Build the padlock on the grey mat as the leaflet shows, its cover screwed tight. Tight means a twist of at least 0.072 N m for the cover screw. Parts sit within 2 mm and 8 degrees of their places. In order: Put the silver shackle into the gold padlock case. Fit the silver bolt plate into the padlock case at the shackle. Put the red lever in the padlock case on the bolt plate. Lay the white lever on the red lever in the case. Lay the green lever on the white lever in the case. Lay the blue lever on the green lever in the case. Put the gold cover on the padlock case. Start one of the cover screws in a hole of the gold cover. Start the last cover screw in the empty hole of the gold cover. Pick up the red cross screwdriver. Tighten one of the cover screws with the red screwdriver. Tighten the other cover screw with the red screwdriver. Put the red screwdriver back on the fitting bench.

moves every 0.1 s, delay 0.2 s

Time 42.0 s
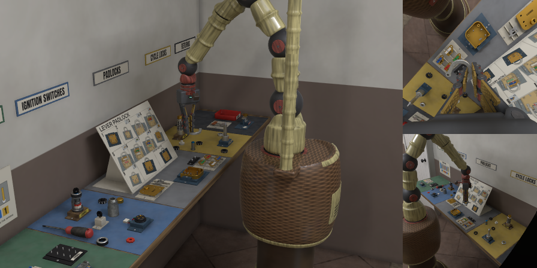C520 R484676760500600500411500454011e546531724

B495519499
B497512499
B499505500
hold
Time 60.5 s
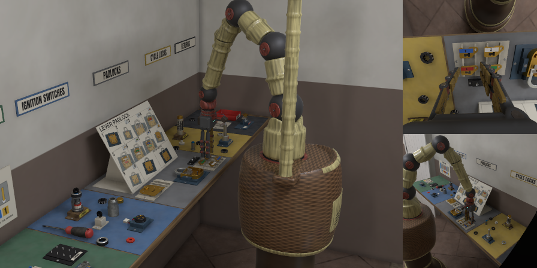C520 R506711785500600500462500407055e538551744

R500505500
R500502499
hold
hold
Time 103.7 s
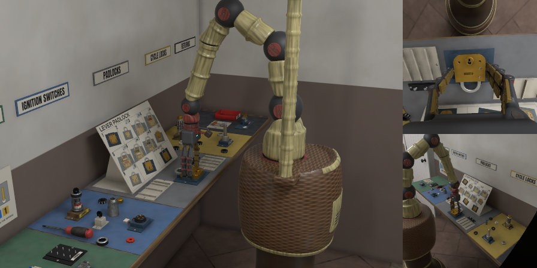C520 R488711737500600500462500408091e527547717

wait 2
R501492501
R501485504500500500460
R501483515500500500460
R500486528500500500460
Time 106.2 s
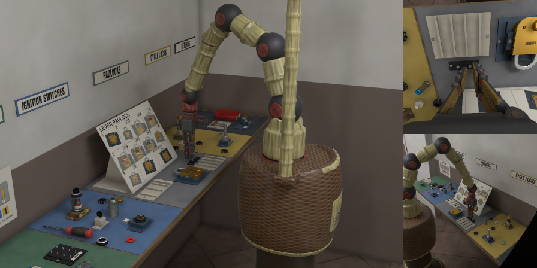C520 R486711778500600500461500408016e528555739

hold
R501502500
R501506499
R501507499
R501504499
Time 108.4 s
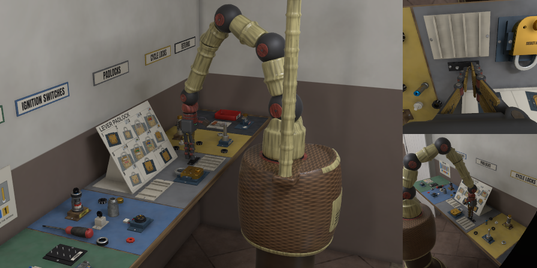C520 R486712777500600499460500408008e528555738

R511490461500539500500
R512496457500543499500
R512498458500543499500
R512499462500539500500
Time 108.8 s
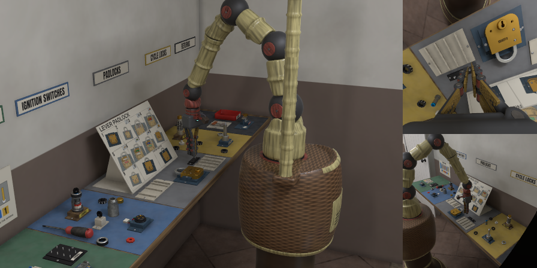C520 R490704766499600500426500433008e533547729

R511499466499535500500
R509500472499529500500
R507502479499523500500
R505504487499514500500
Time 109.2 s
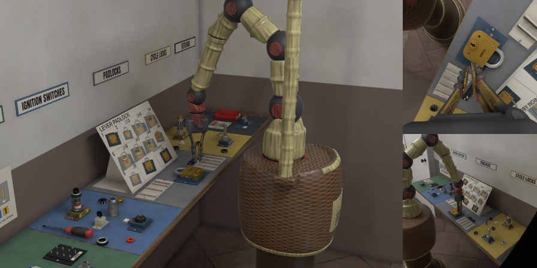C520 R494704749500600500401500486008e535543720

R503505494500507500500
R502503498
R501500499499500500500
hold
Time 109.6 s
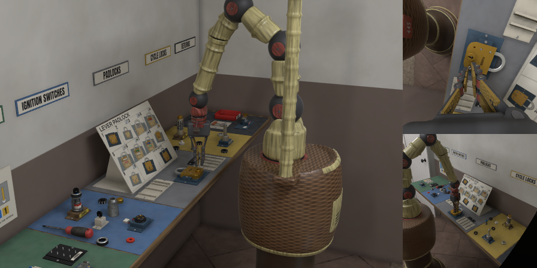C520 R496706742500600500400500509008e535543718

hold
hold
hold
R502498501
hold
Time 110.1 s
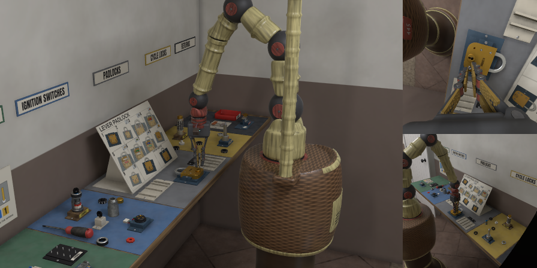C520 R496706742500600499400500509008e535543718

hold
R501499500
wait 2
R501500501
R502502501
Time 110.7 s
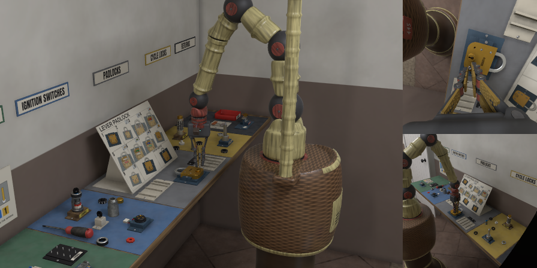C520 R496706742500600499400500509008e535543718

R502502500
R501501500
R501501500
R501501500
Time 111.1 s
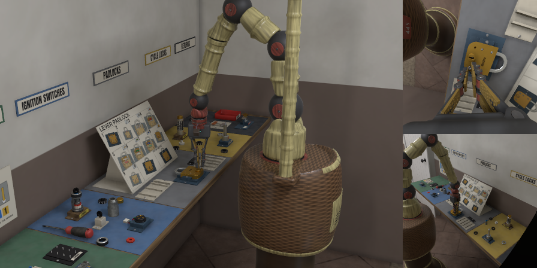C520 R497708742500600499400500509008e534544719

R501500500
R501501500
hold
R501499500
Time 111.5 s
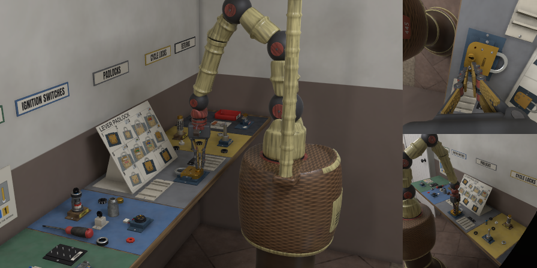C520 R497708742500600499400500509008e534545719

hold
hold
hold
hold
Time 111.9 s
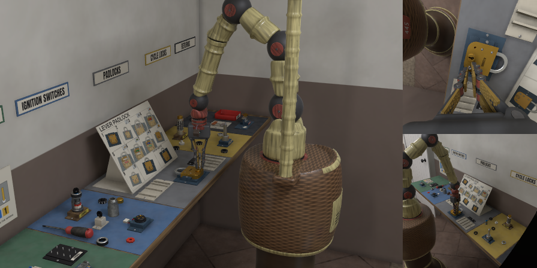C520 R497708742500600499400500509008e534545719

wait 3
R500498500
hold
R500499500
R501500500
hold
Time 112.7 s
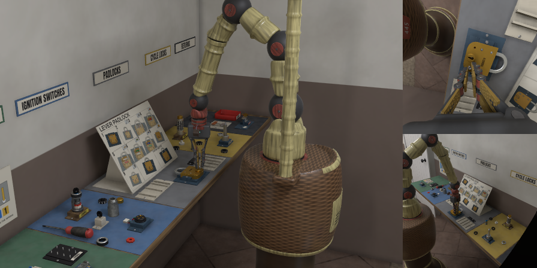C520 R496708742500600499400500509008e534544719

R501500500
R501500500
R501500500
R502500500
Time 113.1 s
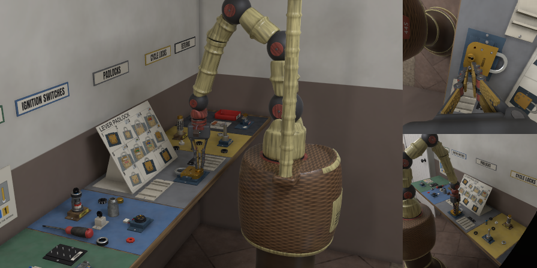C520 R496709742500600499400500509008e533545719

R502501500
R502501500
R502502500
hold
hold
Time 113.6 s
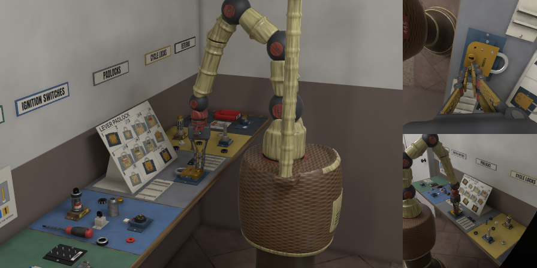C520 R497709742500600499400500509008e533545719

hold
R502500499501512500500
R503500499501526500500
R503499498500540500500
R504499498500551500500
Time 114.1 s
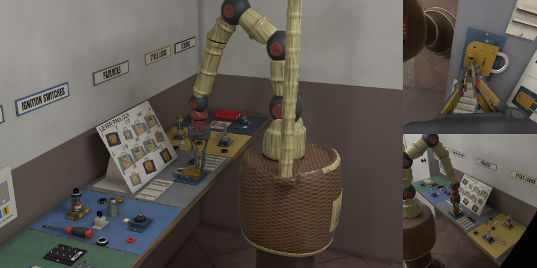C520 R497710742500600500401500516008e533545719

R504499497500556500500
R503499497500555500505
R502499497500545500500
R502499498500532500500
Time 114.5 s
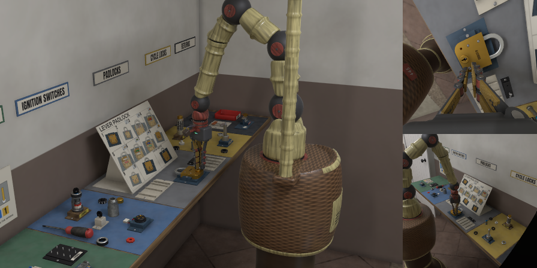C520 R498710742500600500435500576008e533545719

R501499499500517500500
hold
hold
hold
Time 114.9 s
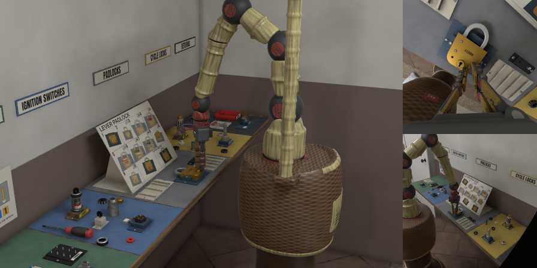C520 R498710741499600500480500598012e534545719

hold
R501492501500498500500
R501486504500494500503
R500487511500482500500
R499492519500469500500
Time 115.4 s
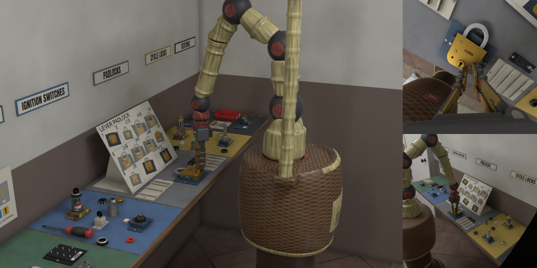C520 R498709741500600500479500598013e534544718

R498496524500460500500
R497498527500455500500
R497499528500453500500
R498499527500453500500
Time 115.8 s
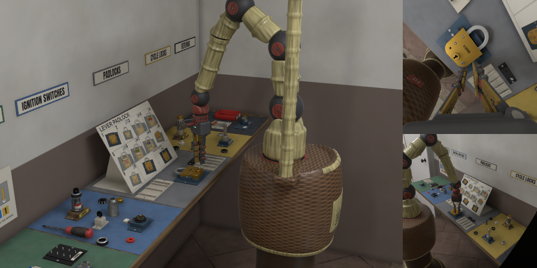C520 R497705748500600500442500581016e536543721

R498498527500453500500
R497498527500453500500
R497499527500453501500
R497499527500453501500
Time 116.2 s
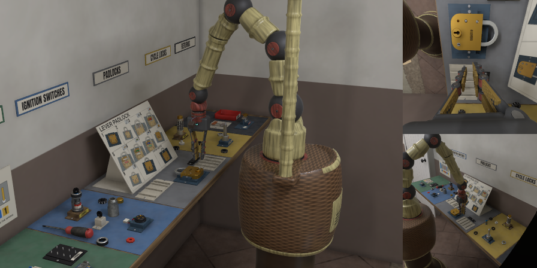C520 R496705760500600499403500524016e535546727

R497498527501453501500
R498499526501454500500
R498500524500457500500
R498502522500461500500
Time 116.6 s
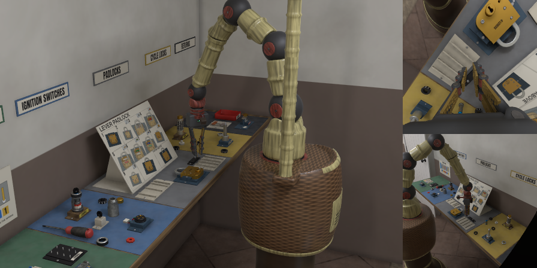C520 R494705773499600499411499455016e535548733

R498507518501468500500
R499511513501476501500
R500511507501486501500
R500509502
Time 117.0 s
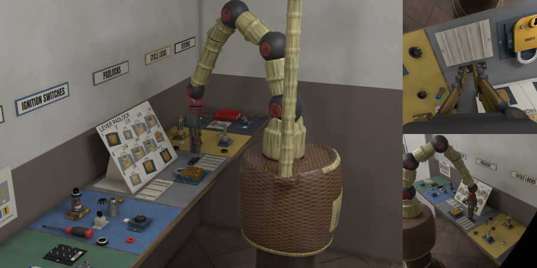C520 R493707783500600499450500413016e533552739

R500504499500499500500
hold
hold
hold
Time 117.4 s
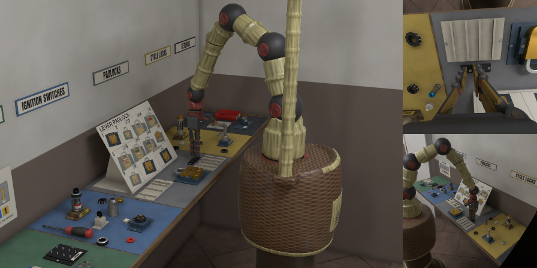C520 R492711785500600499461499408016e531555742

R501499499
R501499498
hold
R500499498
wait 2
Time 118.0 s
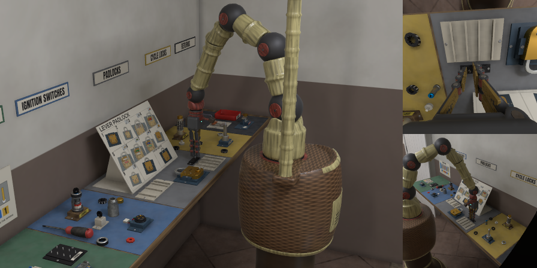C520 R493712784500600499461499408016e531555742

R501498499
R501500499
R501504499
R501506499
R501505500
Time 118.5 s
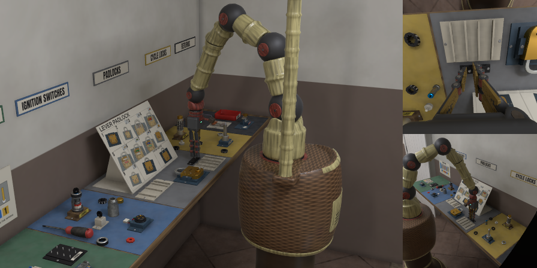C520 R492712784500600499461499408016e531555742

R501502500501500500500
R501500499
hold
hold
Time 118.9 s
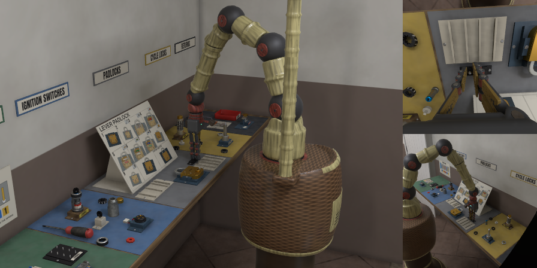C520 R493715785500600500461500408016e530557743

R500498499500500500491
hold
hold
hold
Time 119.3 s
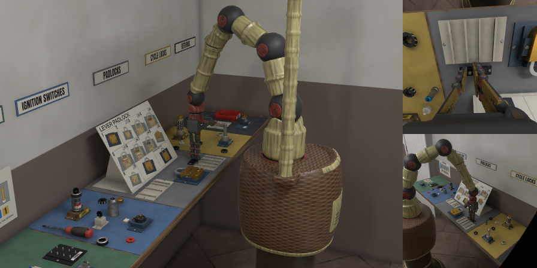C520 R493715784500600500461500408016e530557743

hold
hold
hold
hold
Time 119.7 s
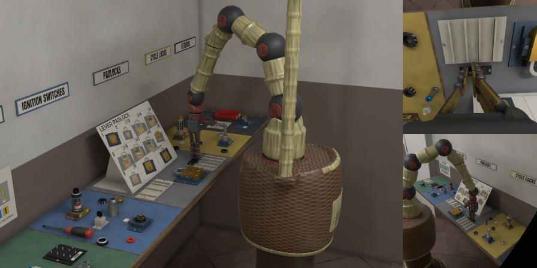C520 R493715784500600500461500408008e530557743

R501499499500500500497
hold
hold
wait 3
R500491499
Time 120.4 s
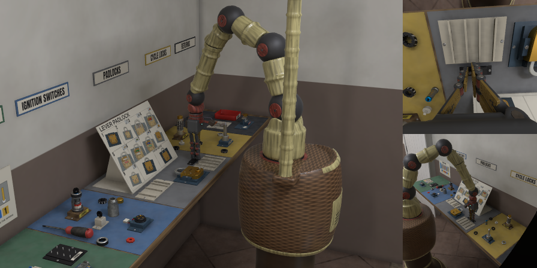C520 R493715784500600500461500408008e530557743

R500482497
R501475486500504500500
R501475472500508500500
R500481460501511500500
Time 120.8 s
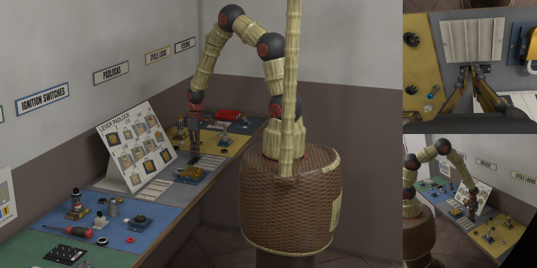C520 R492711784500600500461500408007e531555742

R500491451500514500500
R500497446499515500500
R500498446499516500500
R500499447500516500500
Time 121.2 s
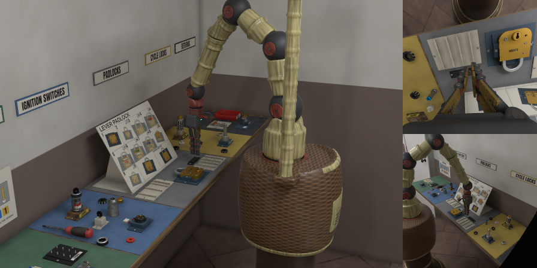C520 R493704768500600501447500415007e534547730

R501499448500515500500
R501499450499514500500
R500499455499513500500
R501501463499511500500
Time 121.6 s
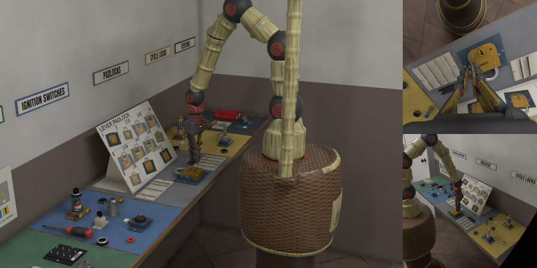C520 R492704745500600501429501430007e535543718

R500502472499509501500
R501504483498506501500
R501505493
R501504498
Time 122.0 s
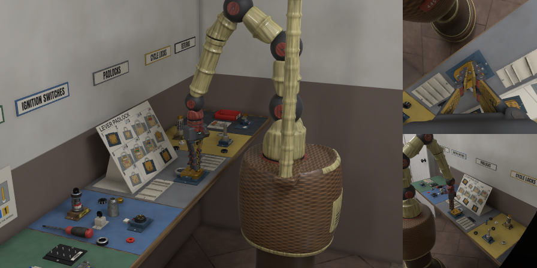C520 R492705728500600501418501443007e534542709

hold
R501499500500500500500
hold
hold
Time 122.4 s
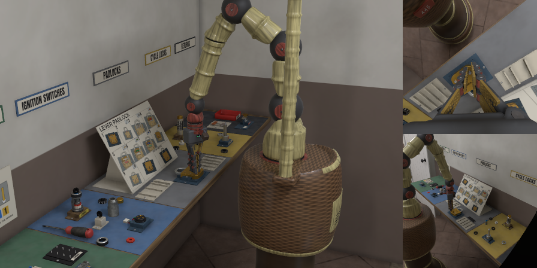C520 R492707726500600500417500445007e533543709

hold
hold
R501498501
R501498502
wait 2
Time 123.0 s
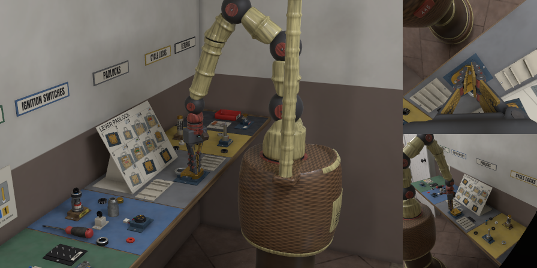C520 R492707726500600500417500445007e533543709

hold
R501500500
R501501500
R501502500
hold
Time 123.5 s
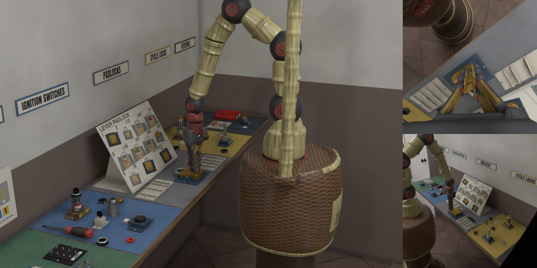C520 R492707726500600500417500445007e533543709

R501501501
R501501501
R501501500
R501500500
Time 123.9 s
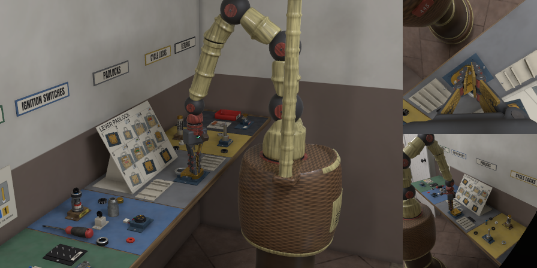C520 R492708726500600500417500445007e532544710

R501500500
R502500501
R502501501
R502501500
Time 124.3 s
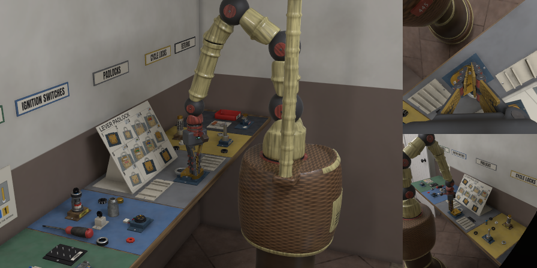C520 R492709726500600500417500445007e531544710

R501500500
hold
hold
R500500500500512500500
R499499500500525500500
